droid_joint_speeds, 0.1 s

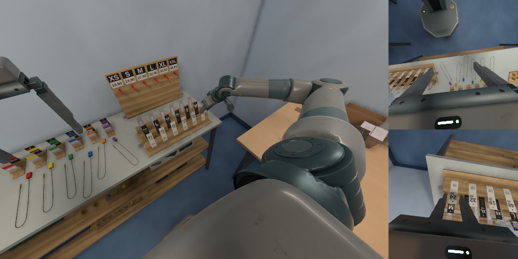R joints 46 79 -56 122 -123 64 -133, 571 -460 102, 51 0 -86, 0 100 0, 39. L joints 117 35 -87 116 -62 96 -97, 473 130 372, 0 0 -100, 0 100 0, 128. Torso joints 706. Base. Camera 118 -48 620, 53 -39 -75, -60 -80 0

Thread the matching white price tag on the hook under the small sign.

[-0.04, -0.04, -0.03, -0.06, -0.06, -0.05, 0.00, 0.70, 0.00, 0.00, 0.00, 0.00, 0.00, 0.00, 0.00, 0.00, 0.000, 0.000, 0.000, 0.00]
